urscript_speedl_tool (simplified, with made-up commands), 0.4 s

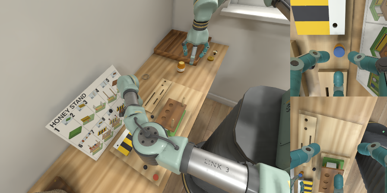R 199 445 563, 0 100 0, 65 0 -76, 69, tips 0 -42 147, 37 22 146, -37 21 147. L -112 647 371, 0 100 0, -100 0 5, 36, tips 0 26 147, 22 -13 147, -22 -13 146. Base. Camera 728, -8 80 59, 100 10 0

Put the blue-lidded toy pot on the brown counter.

right: speedl(in_tool([0.000, 0.000, 0.000, 0.00, 0.00, 0.00]), a=5)
right: rq_move(130)
right: set_thumb([0.000, 0.000, 0.000])
right: set_index([0.000, 0.000, 0.000])
right: set_middle([0.000, 0.000, 0.000])
left: speedl(in_tool([0.002, 0.005, 0.052, 0.00, 0.00, 0.00]), a=5)
left: rq_move(191)
left: set_thumb([0.000, 0.000, 0.000])
left: set_index([0.000, 0.000, 0.000])
left: set_middle([0.000, 0.000, 0.000])
set_base([0.000, 0.000, 0.000])
